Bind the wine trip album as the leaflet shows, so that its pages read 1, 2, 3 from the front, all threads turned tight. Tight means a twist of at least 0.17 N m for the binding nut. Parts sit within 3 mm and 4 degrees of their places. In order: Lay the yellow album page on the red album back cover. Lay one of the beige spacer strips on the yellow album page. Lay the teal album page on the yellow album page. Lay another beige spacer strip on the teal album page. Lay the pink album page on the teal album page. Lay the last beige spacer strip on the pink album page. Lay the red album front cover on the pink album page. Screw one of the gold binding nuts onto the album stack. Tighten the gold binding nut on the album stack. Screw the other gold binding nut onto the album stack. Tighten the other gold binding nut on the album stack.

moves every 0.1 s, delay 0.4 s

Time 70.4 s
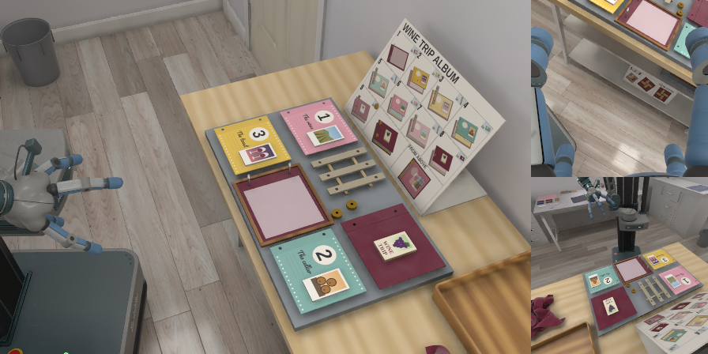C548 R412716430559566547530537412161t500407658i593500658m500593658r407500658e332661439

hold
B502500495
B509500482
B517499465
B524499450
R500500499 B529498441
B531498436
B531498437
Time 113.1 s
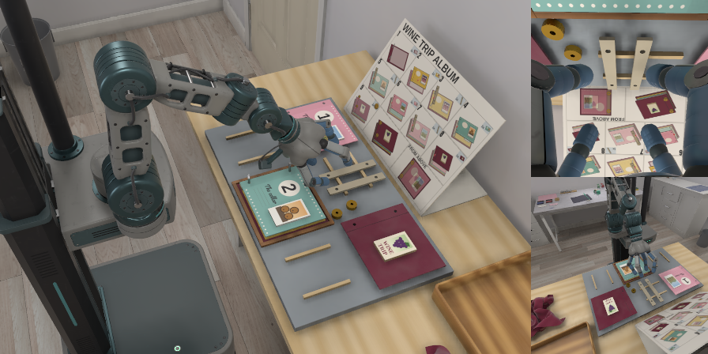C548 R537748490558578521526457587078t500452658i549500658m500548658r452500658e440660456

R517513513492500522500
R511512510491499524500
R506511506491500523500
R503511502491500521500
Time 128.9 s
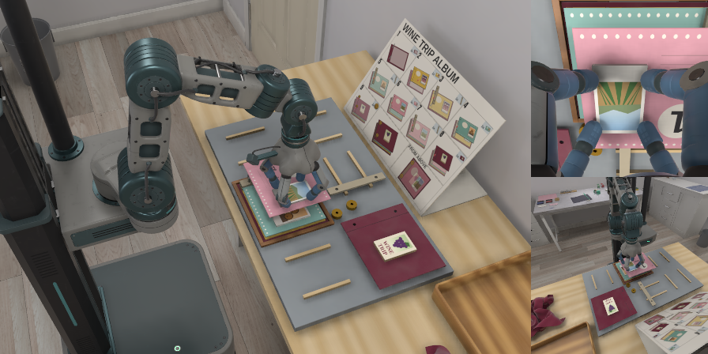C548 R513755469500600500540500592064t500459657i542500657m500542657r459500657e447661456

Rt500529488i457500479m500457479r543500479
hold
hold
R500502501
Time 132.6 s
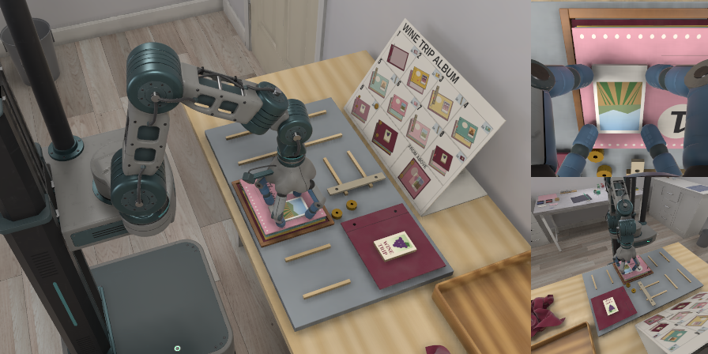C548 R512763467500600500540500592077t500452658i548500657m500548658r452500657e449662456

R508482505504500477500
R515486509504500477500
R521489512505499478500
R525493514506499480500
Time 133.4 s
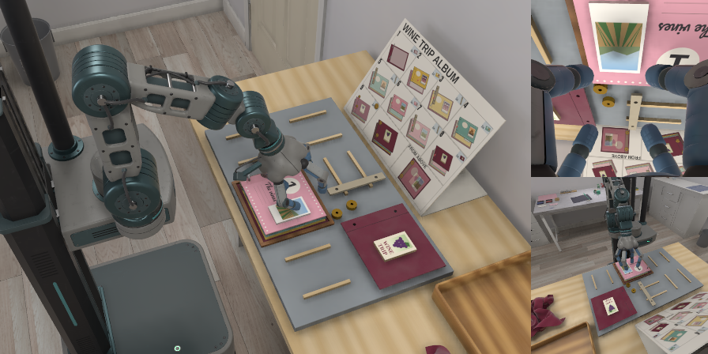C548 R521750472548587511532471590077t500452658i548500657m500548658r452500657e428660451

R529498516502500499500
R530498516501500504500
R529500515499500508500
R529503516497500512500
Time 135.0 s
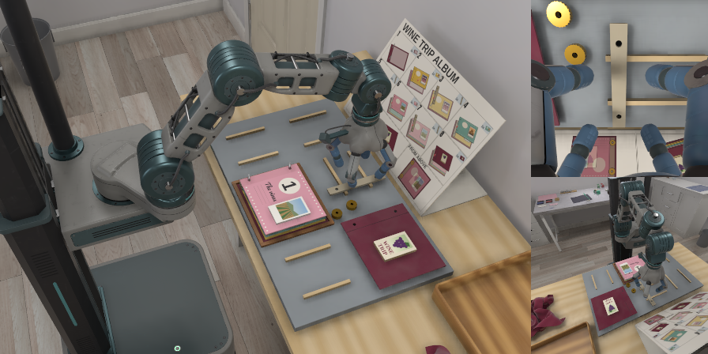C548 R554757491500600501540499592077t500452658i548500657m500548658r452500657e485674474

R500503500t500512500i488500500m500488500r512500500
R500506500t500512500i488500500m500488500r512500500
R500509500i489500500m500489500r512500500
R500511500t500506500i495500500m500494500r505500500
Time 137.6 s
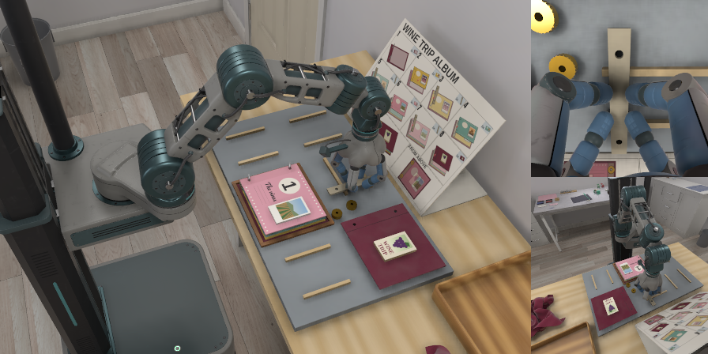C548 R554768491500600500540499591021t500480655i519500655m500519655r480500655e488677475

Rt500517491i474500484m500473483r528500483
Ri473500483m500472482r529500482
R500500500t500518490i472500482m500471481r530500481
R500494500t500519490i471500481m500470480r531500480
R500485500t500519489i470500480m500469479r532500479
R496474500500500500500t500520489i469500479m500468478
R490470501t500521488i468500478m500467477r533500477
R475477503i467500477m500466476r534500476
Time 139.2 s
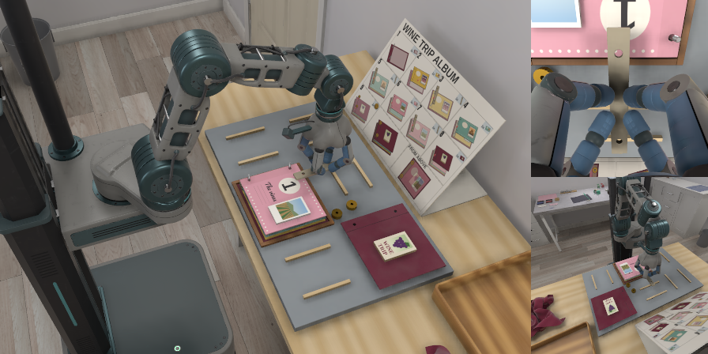C548 R528756493501600500540499591021t500480655i519500655m500519655r480500655e464664470

R465502504
R476504503
R486504502
R494503501
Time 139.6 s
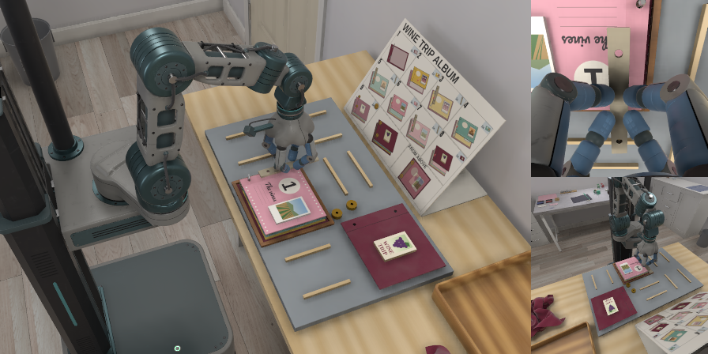C548 R508756495501600500540499591021t500480655i519500655m500519655r480500655e449660464

R497501500
hold
hold
hold
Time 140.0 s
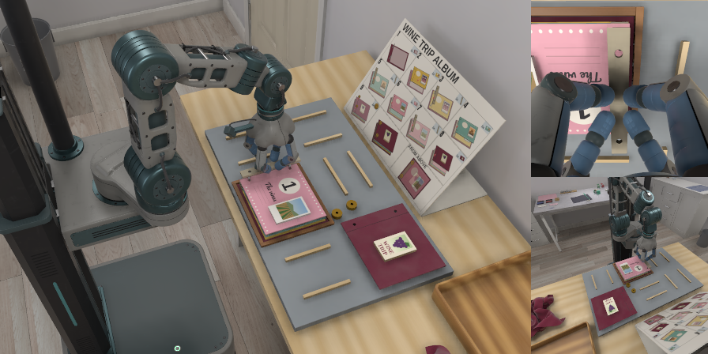C548 R500757496500600500540500591021t500480655i519500655m500519655r480500655e445660462

R501502501
R501504501500500501500
R500504501
R500503501
R499503500
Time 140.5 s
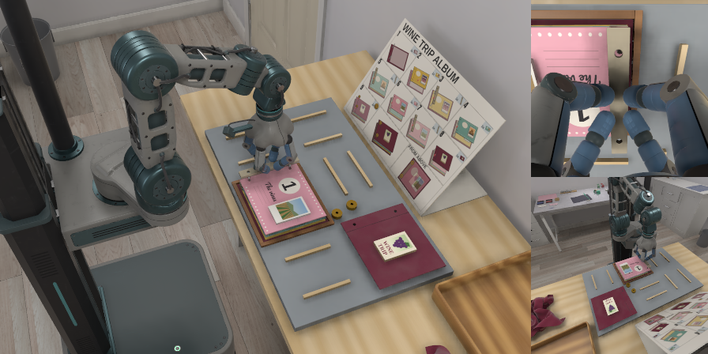C548 R500758496500600500540500591021t500480655i519500655m500519655r480500655e445660462

R500504500
hold
hold
hold
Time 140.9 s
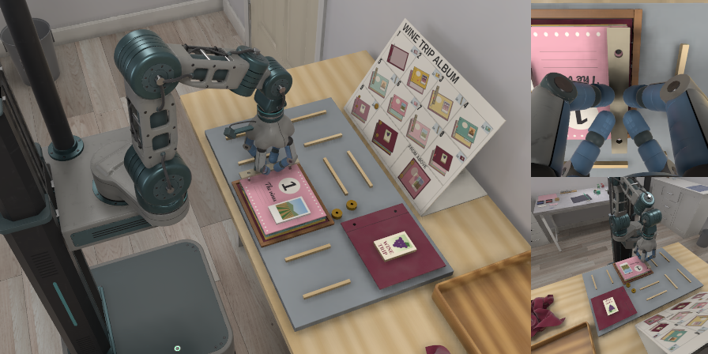C548 R500759496499600500540500591021t500480655i519500655m500519655r480500655e446660463

R500504500
R500509500
R500510500
R500508500
hold
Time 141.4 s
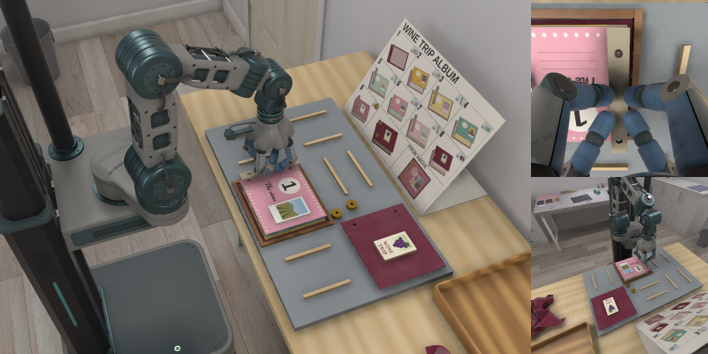C548 R500760496499600500540500591021t500480655i519500655m500519655r480500655e447660464

hold
hold
Rt500524485i464500473m500463472
Rt500512493i478500485m500477485r523500485
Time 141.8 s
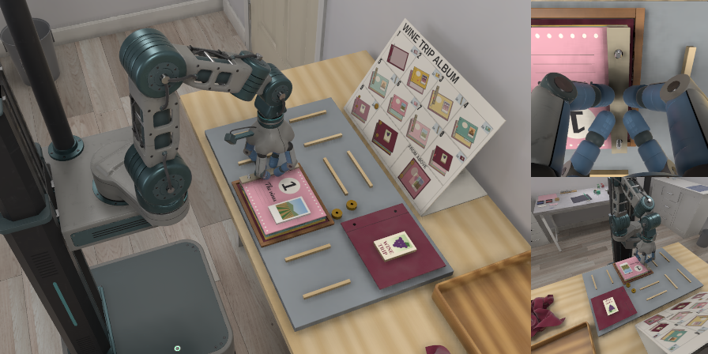C548 R500764496499600500540500591021t500480655i519500655m500519655r480500655e448660464

Rt500486501i510500499m500509499r492500499
Rt500467502i534500502m500534502r468500502
Rt500465503i540500503m500539502r462500502
Ri531500502r469500502
Ri513500500m500514500r486500500
Rt500498500i503500500m500504500r497500500
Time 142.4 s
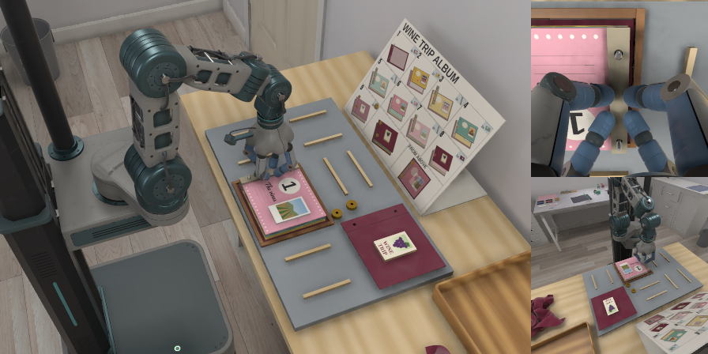C548 R500764496499600500540500591027t500475655i520500653m500520654r478500654e448660464

hold
hold
R500499500m500499500
R500493500
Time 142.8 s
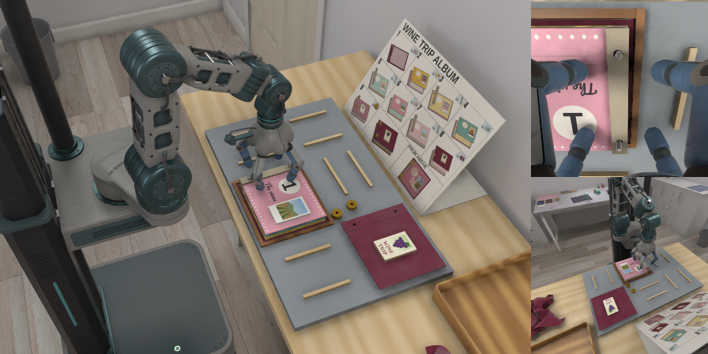C548 R500764496499600500540500591093t500444657i556500657m500556657r444500657e448660464

R500485500500500499500
R502476497503500493500
R507471493507500487500
R517476483508500482500
R528484476507500478500
R534492472505501477500
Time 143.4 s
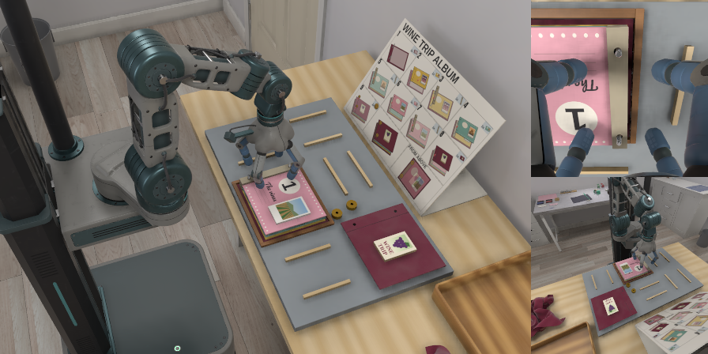C548 R501760496501600501540499592093t500444657i555500657m500556657r445500657e444660461

R535495470503501476500
R536496470500501478500e492499493
R536495470498502480500
R536496470496502483500
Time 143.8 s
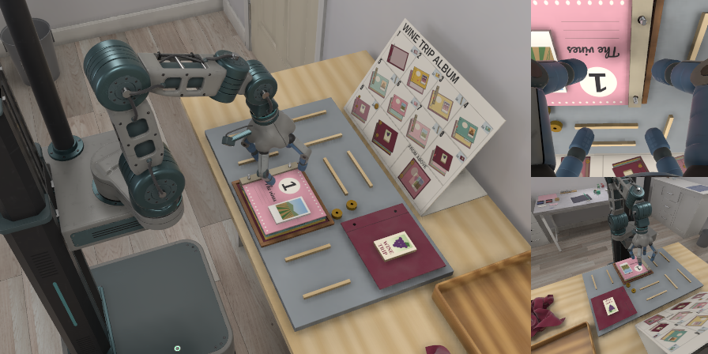C548 R510751489528595512537478590093t500444657i555500657m500555657r445500657e430660453

R537497471495502487500
R538499471494503493500
R538500471494503498500
R539500472494502503500
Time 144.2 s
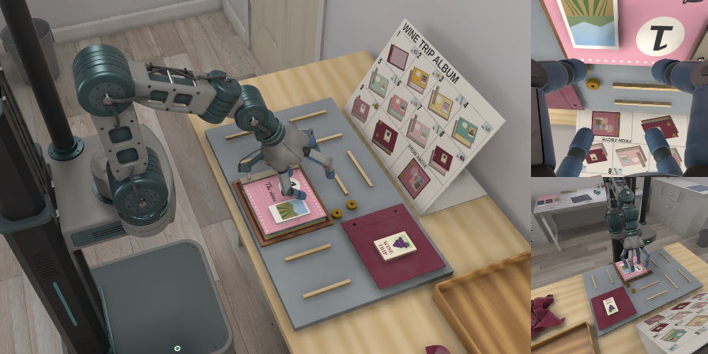C548 R526748476555582511530468590092t500444657i555500657m500555657r445500657e430660452

R539499471494502507500
R539499470496502512500
R540500471497501516500
R540502472498501520500
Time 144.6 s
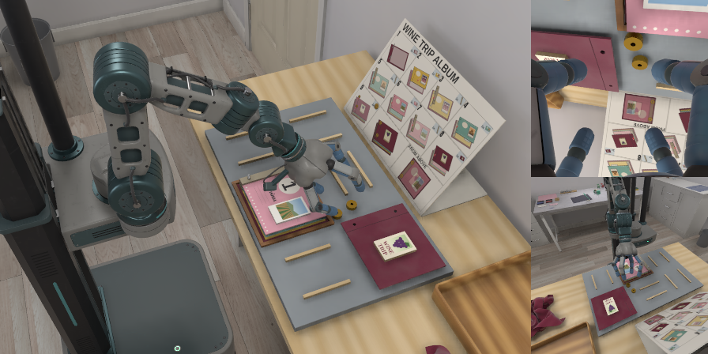C548 R542748464562579503531473591092t500444657i555500657m500555657r445500657e442661454

R538506473499501522500
R531512478501500523500
R523517484502500523500
R514516491502501520500
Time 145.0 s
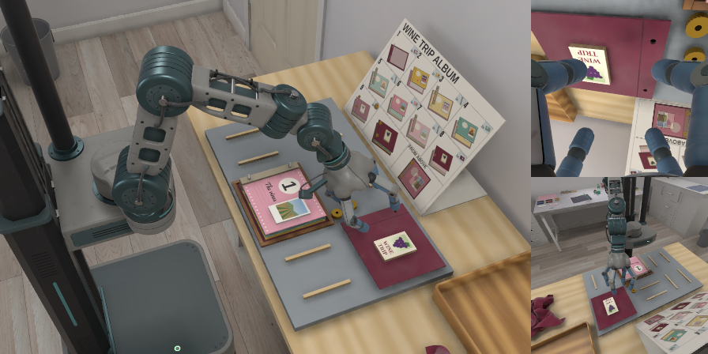C548 R559748452545589497536485592092t500444657i555500657m500555657r445500657e466666455

R507513497502500517500
R502507500501500510500
hold
hold
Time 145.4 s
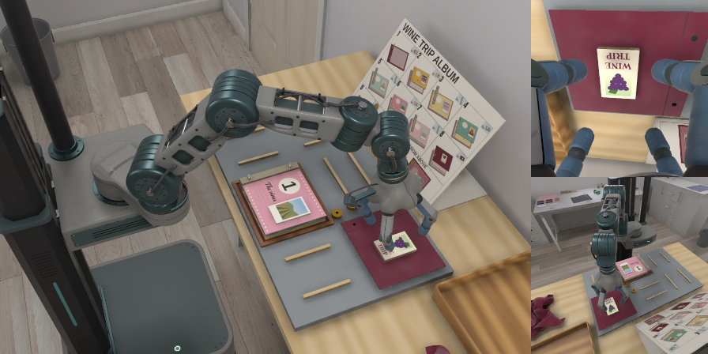C548 R570753443512599499539496592092t500444657i555500657m500555657r445500657e493682455

hold
R500500500
hold
R500504500
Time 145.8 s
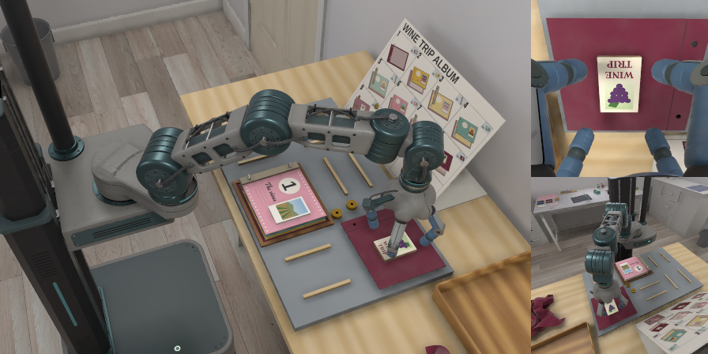C548 R570756443499600500540500592092t500444657i555500657m500555657r445500657e500688456

R500512500
R500518500
R500521500
R500519500
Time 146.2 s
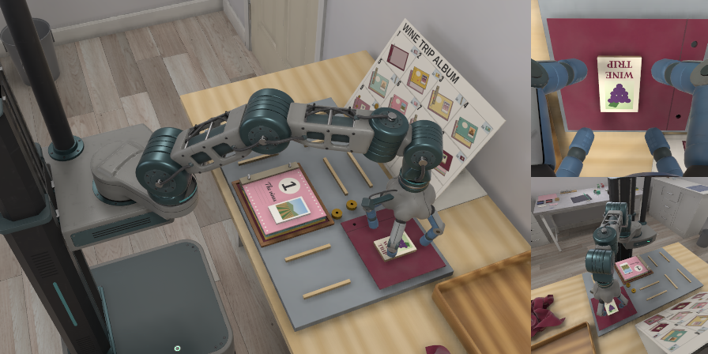C548 R570756443500600500540500592092t500444657i555500657m500555657r445500657e500688456

R500515500
R499510500
hold
hold
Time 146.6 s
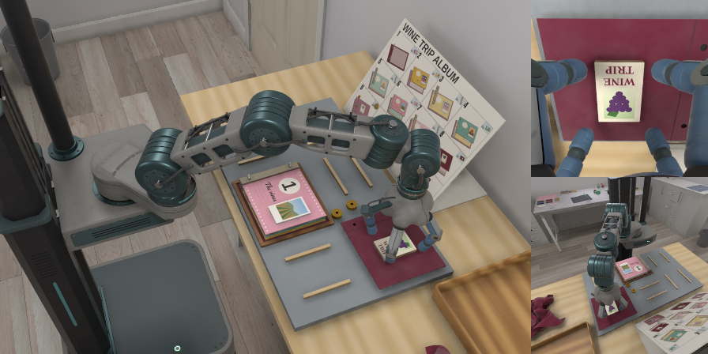C548 R570764443499600500540500592092t500444657i555500657m500555657r445500657e500690456

Rt500506500i494500500m500494500r506500500
Rt500512500i488500500m500488500r512500500
Rt500512500i488500500m500488500r512500500
Ri488500500m500488500r512500500
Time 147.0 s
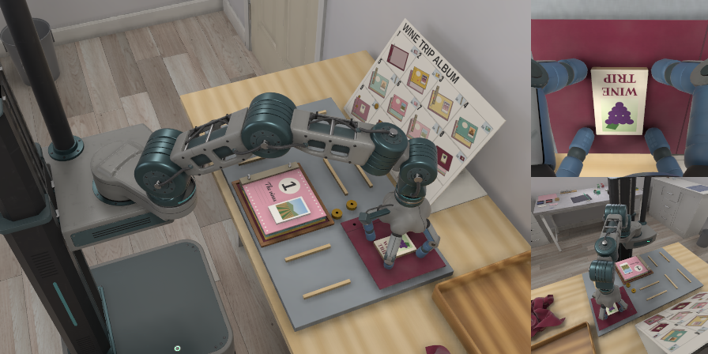C548 R570767443500600500540500592092t500444657i555500657m500555657r445500657e500690456

Rt500506498i491500498m500491498r509500498
Rt500518494i472500491m500472491r528500491
Rt500530489i455500481m500456481r544500481
Rt500532488i452500478m500452478r547500478
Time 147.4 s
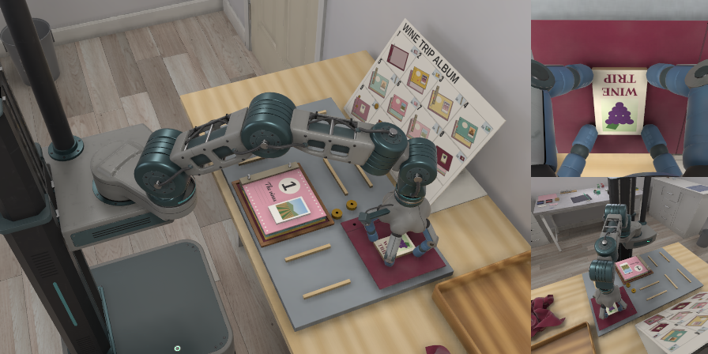C548 R570767443500600500540500592077t500452657i548500658m500548658r452500658e500690456

Rt500528490i454500479m500455479r545500480
Rt500524491i460500481m500461481r539500481
Rt500525491m500460481r540500481
hold
Ri459500480
hold
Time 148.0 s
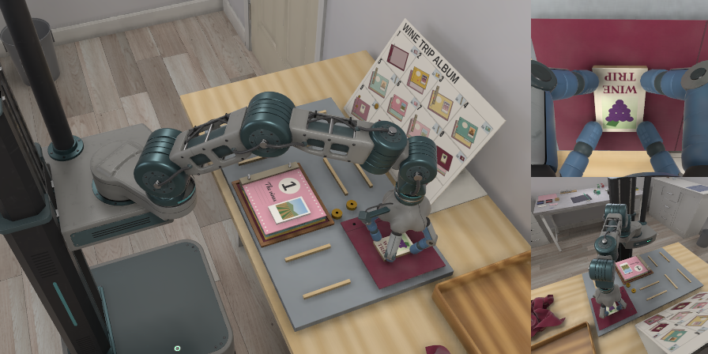C548 R570766443500600500540500592063t500459655i541500656m500541656r459500656e500690456

R501503500
R501497500
R500487501
R496473503
R489466506
R475475513e474475501
R461489520
R453496524
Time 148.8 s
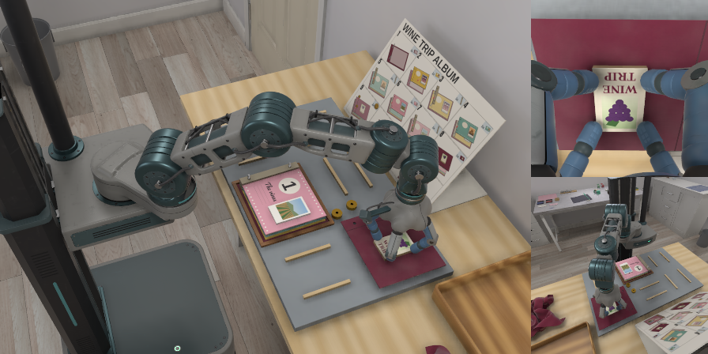C548 R570763443500600500540500592063t500459655i542500656m500541656r459500656e499688456

R452499525
R453499525
R453499525
R453499526
